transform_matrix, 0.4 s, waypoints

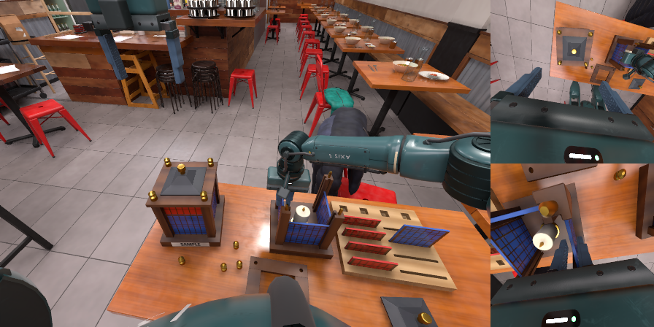R 510 -34 142, 0 0 -100, -7 100 0, 18. L 477 263 510, 0 0 -100, 0 -100 0, 110. Base. Camera 112 14 639, 74 13 -67, 17 -99 0
right matrix: -0.998 -0.065 0.000 0.510 -0.065 0.998 0.005 -0.034 0.000 0.005 -1.000 0.142; gripper: 0.018
left matrix: 1.000 0.000 -0.001 0.477 0.000 -1.000 -0.001 0.263 -0.001 0.001 -1.000 0.510; gripper: 0.110
base: 0.000 0.000 0.000

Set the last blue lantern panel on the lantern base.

right matrix: -0.998 0.055 -0.002 0.509 0.055 0.998 0.004 -0.064 0.002 0.004 -1.000 0.198
left matrix: 1.000 0.001 0.000 0.476 0.001 -1.000 -0.001 0.263 0.000 0.001 -1.000 0.510
